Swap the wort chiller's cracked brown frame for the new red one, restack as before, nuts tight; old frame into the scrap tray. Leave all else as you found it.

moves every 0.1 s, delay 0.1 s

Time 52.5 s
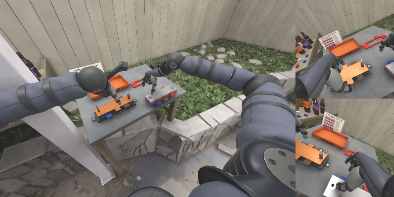C543 R496594374476596484443499582047t515504624i515589625m506543574r490540566l478539559e594557331 L457587346523596518558502418047t515496625i515411626m507457574r490460566l479461560e391548270

R459501485 L454506484
R462506487 L464517487
R468512489e476503511 L475529491
R482518494e488505505 L488533496
R495520498e496507501 L497531499
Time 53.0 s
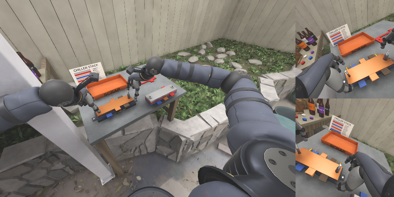C543 R477598367476596484442499582047t515504624i515589625m506543574r490540566l478539559e581560337 L438596339523596518558501418047t515496625i515411626m507457574r490460566l478461560e380555256

R501518500500500501500e501507499 L501523500
R501511500 L501515500
R500505500 L500507500
hold
hold
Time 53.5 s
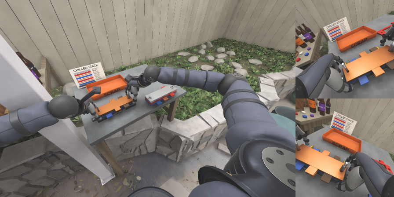C543 R476605367475596484443499582047t515504624i515589625m506543574r490540566l478539559e582562337 L438605339523596518558501418047t515496625i515411626m507457574r490460566l478461560e380559256

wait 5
R500500500
R500501501 L500500501
hold
hold
hold
Rt500504500i500496500 Lt500497500i500503500
Rt500512500i500488500 Lt500490500i500511500
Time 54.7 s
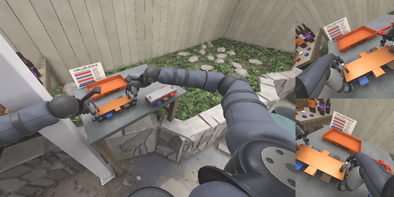C543 R476605367475596484443499582047t515504624i515589625m506543574r490540566l478539559e581562337 L437605340523596518558501418047t515496625i515411626m507457574r490460566l478461560e380559256

Ri500488500 Lt500490500i500511500
Rt500510500i500489500 Lt500490500i500511500
Rt500502500i500498500 Lt501500500i500502500
Rt501508499i501492499m500500497r500500498l501500498 Lt501495499i501508499m500500499r500499499l500499498
Rt501514498i502486498r500500497 Lt501488499i501514498m500500497r500500497l501500497
Rt501515498i502485498m500500497r500500497l501500497 Lt501485499i502516498l501499497
Rt501518498i502483498m500500497r500500497 Lt501482498i502517498m500500497r500500497l501499497
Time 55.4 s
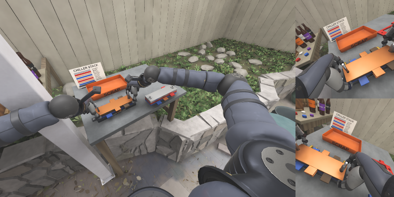C543 R476605367475596484443499582035t515512624i515580625m506543571r490540564l479539558e581562337 L437605340523596518558501418035t515489624i515421625m507457572r490460564l479461558e380559256

Rm500500497r500500497l500500498 Lm500500497r500500497
R501499500m500500497r500500497l500500498 L501499500m500500497r500500497l500500498
R501494499m500500497r500500497l500500498 L501494500i501517497m500500497r500500497l500500498
R500488499 L500488500
R500478500i501483497m500500497r500501497l500501498 L500478500m500500497r500499497l500499498
